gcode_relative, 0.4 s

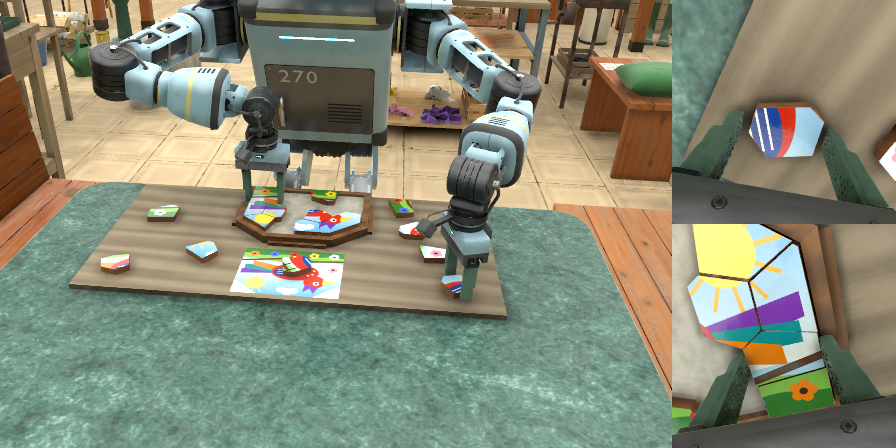R 377 -90 46, 0 1 -100, -5 -100 -1, 61. L 636 321 33, 0 0 -100, -95 -30 0, 69. Base. Camera 1633 176 716, -86 -7 -50, -10 100 2

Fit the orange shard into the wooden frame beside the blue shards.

T1 G91 G1 X-0.1 Y0.1 Z-0.4 A0.0 B0.0 C0.0 S76.2
T2 G91 G1 X0.0 Y0.0 Z0.0 A0.0 B0.0 C0.0 S30.8
